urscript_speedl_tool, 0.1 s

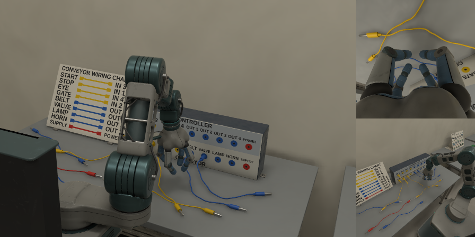R 27 733 1320, 15 99 6, 41 -12 91, 34, tips 0 -26 158, 26 0 157, 0 27 157, -27 0 158. Base. Camera 1625, 2 38 92, 100 -5 0

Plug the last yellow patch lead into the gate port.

speedl(in_tool([-0.246, -0.083, 0.020, 0.23, 0.12, 1.27]), a=5)
rq_move(200)
set_thumb([0.000, 0.000, 0.000])
set_index([0.000, 0.000, 0.000])
set_middle([0.000, 0.000, 0.000])
set_ring([0.000, 0.000, 0.000])
set_base([-0.003, 0.000, 0.00])
